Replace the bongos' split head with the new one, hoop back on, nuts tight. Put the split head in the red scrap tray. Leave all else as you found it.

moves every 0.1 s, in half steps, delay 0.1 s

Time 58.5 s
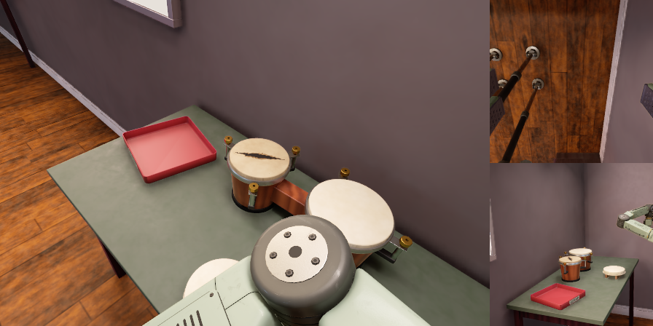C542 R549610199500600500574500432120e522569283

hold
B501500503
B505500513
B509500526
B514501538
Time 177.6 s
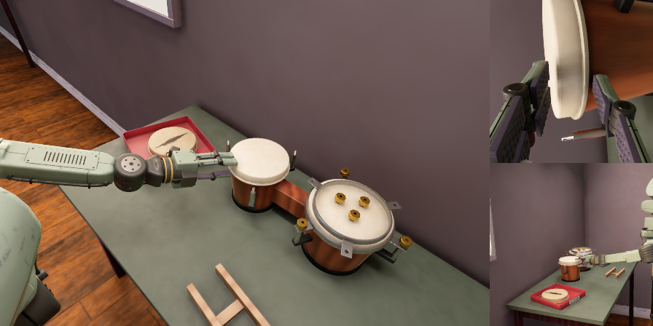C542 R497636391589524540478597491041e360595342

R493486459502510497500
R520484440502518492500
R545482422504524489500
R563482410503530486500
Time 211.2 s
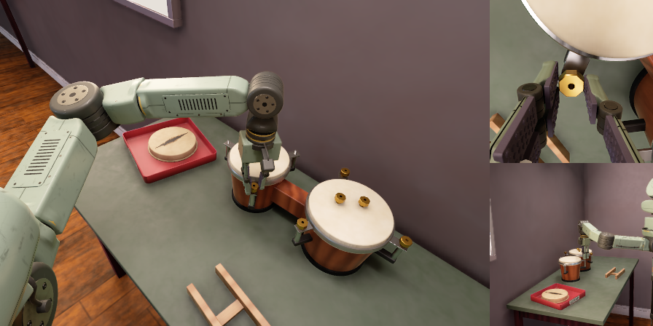C542 R516631373500600500600500508024e427586373

R501500503500612500500
R501500503500572500500
R501500503500530500500
hold
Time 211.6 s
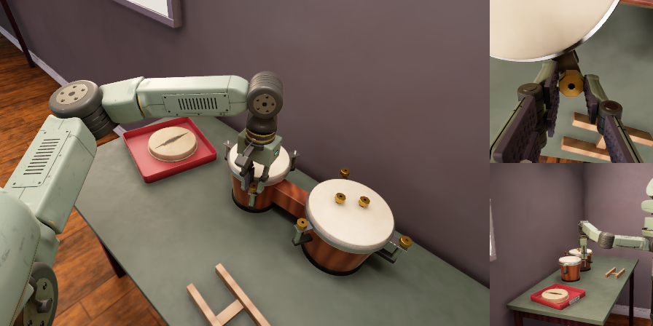C542 R516631373500600500585500447024e427585373

hold
R500500500500500500500
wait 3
R502500501500492500510
R502502501500480500506
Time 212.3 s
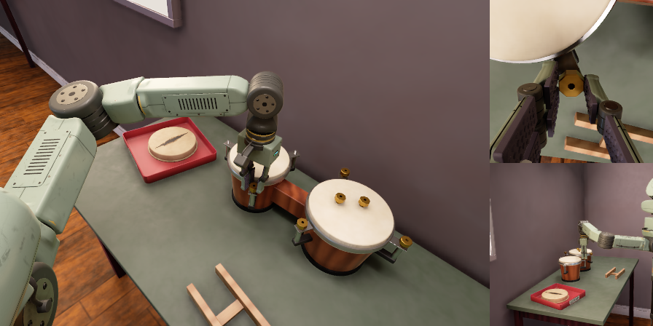C542 R516631373500600500584500446024e427585373

R502502501500448500500
R500500500500414500500
R500500500500394500500
R500500500500392500500
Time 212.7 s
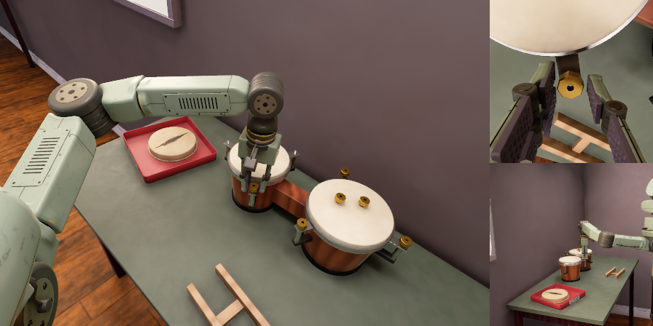C542 R516631373500600500598500479030e427583372

R499500502500392500500
R499500502500392500500
R500500500500390500500
R500498500500390500500
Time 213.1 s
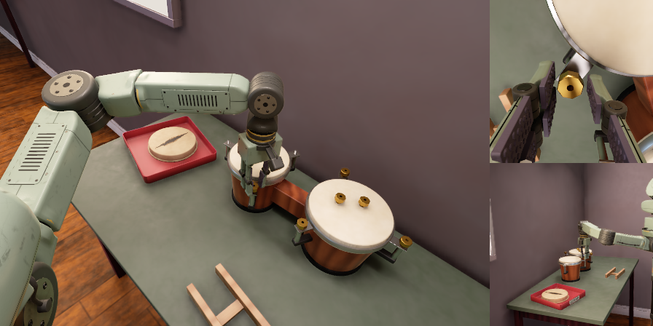C542 R516631373500600500585500552030e426579371

R500498500500392500500
R500500500500400500490
R500500500500442500500
R500500500500492500500
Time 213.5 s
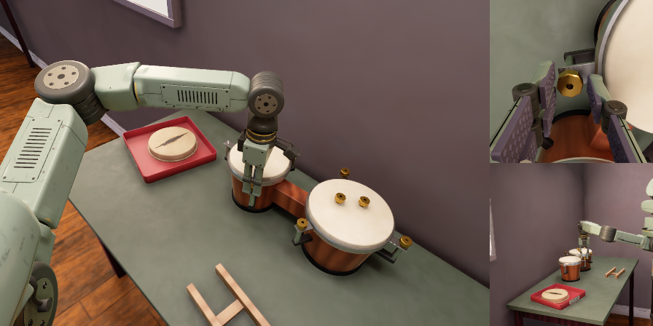C542 R516631373500600500525500597030e426574370

R500500500501548498500
R500500500501586498500
R500500500500604500500
R500500500500608500494
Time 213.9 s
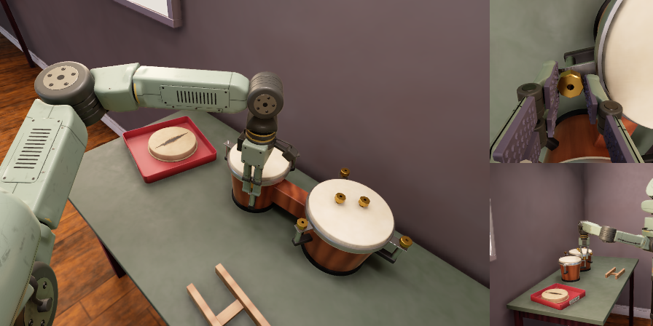C542 R516631373500600500546500589024e426575370

R500500500500608500500
R500500500500606500500
R500500500500608500500
R500500500500610500500
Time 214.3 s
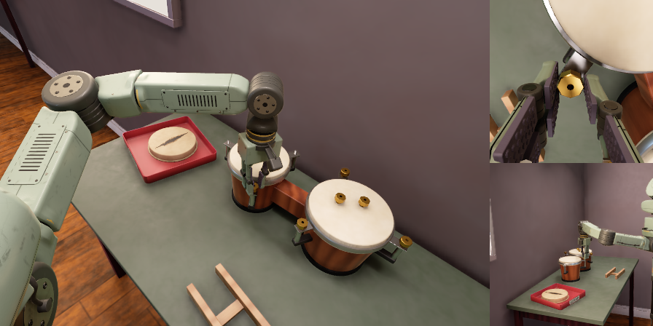C542 R516631373500600500595500531024e426580372

R499500502500608500500
R499500502500600500500
R499500502500566500500
hold
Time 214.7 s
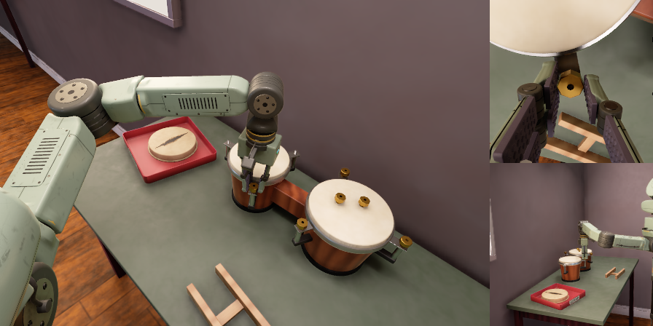C542 R516631373500600500590500456024e427584373

hold
R499500502500500500500
hold
hold
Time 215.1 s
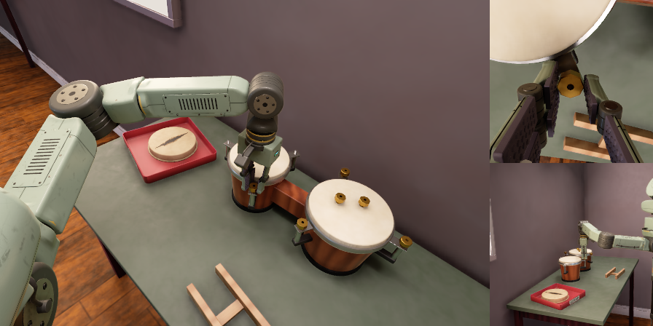C542 R516631373500600500584500446024e427585373

R499500502500492500510
R499500502500480500506
R499500502500448500500
R500500500500414500500
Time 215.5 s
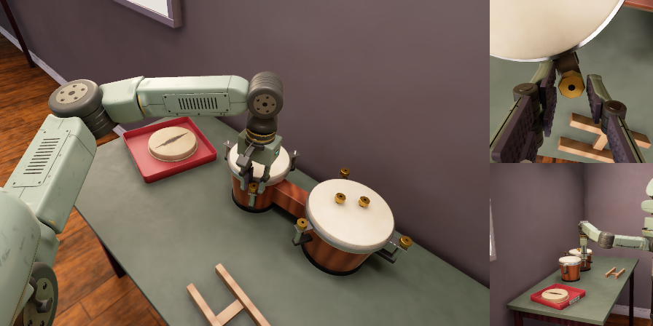C542 R516631373500600500589500455030e427584373

R500500500500396500500
R500500500500394500500
R500500500500396500500
R500500500500392500500
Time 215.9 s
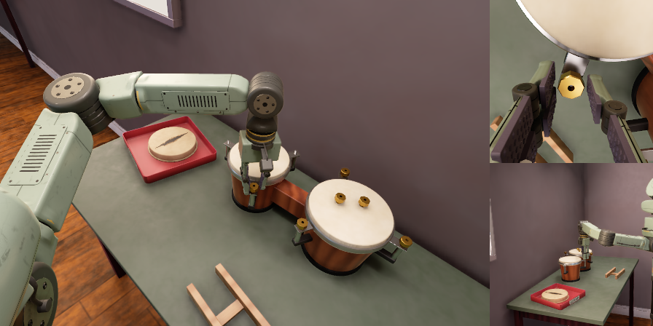C542 R516631373500600500596500526030e426581372

R500498500500394500500e498484496
R500498500500392500500
R501500498500392500500
R500500500500392500500
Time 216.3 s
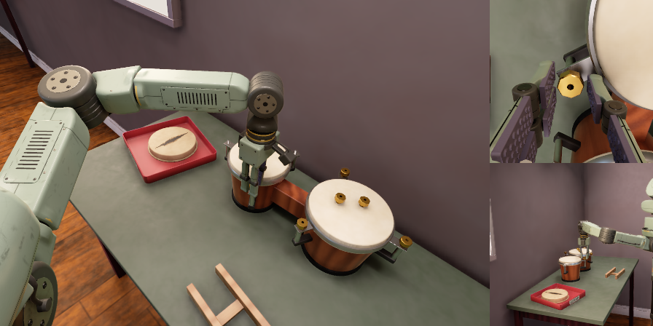C542 R516631373500600500551500586030e426577371

R500500500500392500500
R500500500500394500500
R502500501500394500500e500482493
R500500500500400500500e499506502
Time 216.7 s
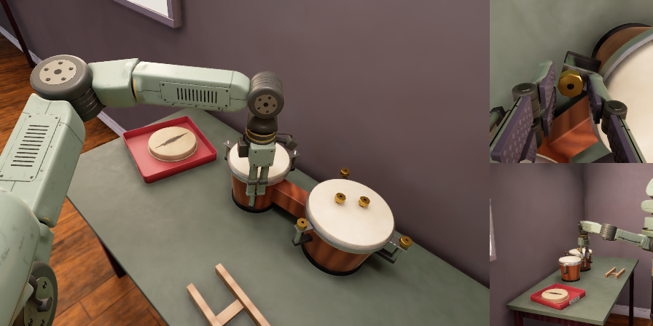C542 R516631373500600500477500597030e426571369

R500500500500434500500
hold
hold
R500500500500500500485
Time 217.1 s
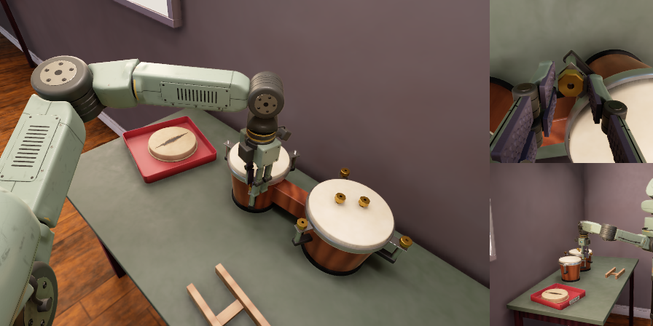C542 R516631373500600500442500581030e426572369

R500500500
hold
hold
hold
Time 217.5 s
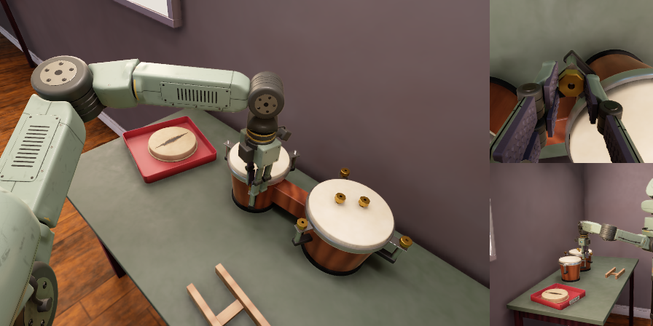C542 R516631373500600500442500581024e426572369

hold
hold
hold
R500500500500504500500
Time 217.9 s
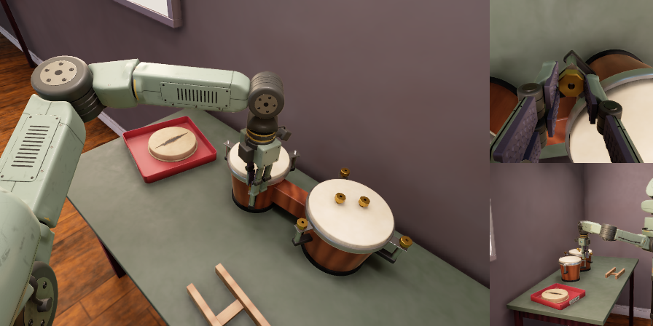C542 R516631373500600500442500581023e426572369

R500500500500522500500
R500500500500540500500
R500500500500548500500
R500500500500552500500
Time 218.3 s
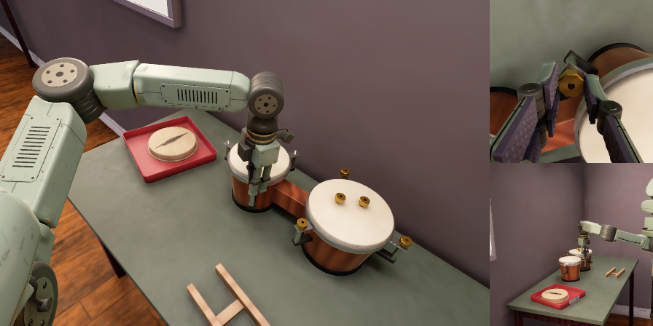C542 R516631373500600500458500591023e426573370

R500500500500550500500
R500500500500552500500
R499498502500552500500
R499498502500550500500
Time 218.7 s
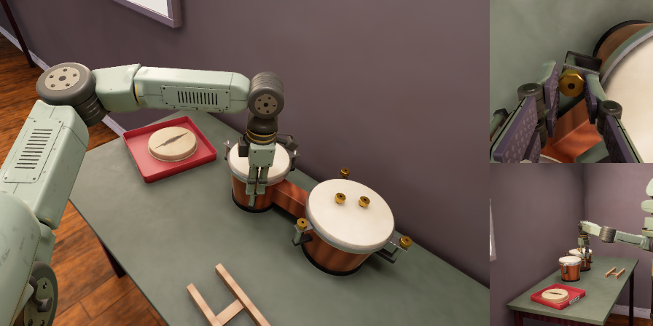C542 R516631373500600500495500600023e426575370

R499498502500550500500
R499498502500550500500
R499498502500550500500
R499498502500550500500
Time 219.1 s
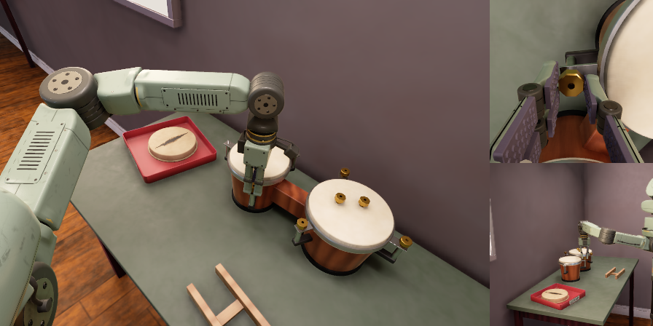C542 R516631373500600500530500595023e426577371

R499498502500538500500
R500500500500498500500
hold
hold
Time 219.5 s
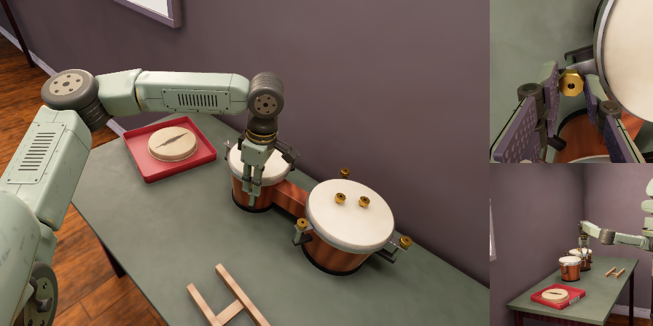C542 R516631373500600500543500590023e426579371

hold
hold
R500496500500512500500
R500496500500526500500
R500496500500524500500
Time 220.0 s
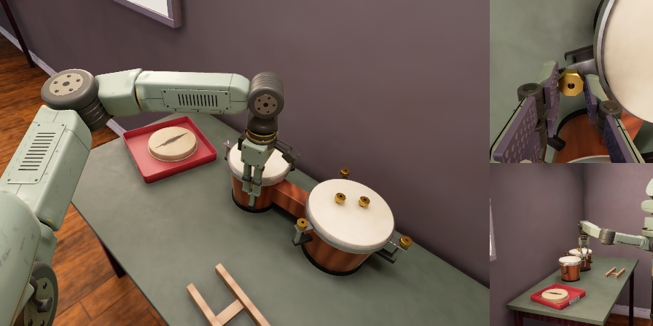C542 R516631373500600500547500589023e426579371

R500496500500512500510
R499496502500506500506
hold
hold
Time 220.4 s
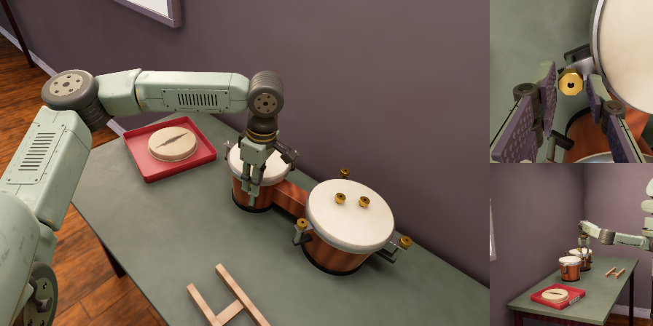C542 R516630373500600500553500585030e426579371

R501498498500500500500
R504484498500498500500
R508468498500492500510
R530460496500472500500
